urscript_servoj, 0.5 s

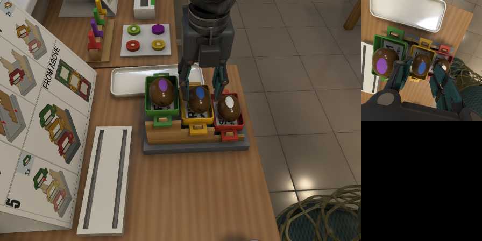R joints 140 42 55 118 -57 -78 -42, 604 -153 926, -1 1 -100, -98 -21 0, 53. Torso joints 395. Base. Camera 594 229 1339, 7 -57 -82, -99 -15 2
servoj([2.4499, 0.7415, 0.9590, 2.0553, -0.9892, -1.3538, -0.7323])
rq_move(135)
set_torso([0.395])
set_base([0.000, 0.000, 0.0000])

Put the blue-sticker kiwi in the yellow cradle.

servoj([2.5763, 0.7899, 1.0177, 2.0741, -0.8766, -1.4841, -0.7273])
rq_move(0)
set_torso([0.393])
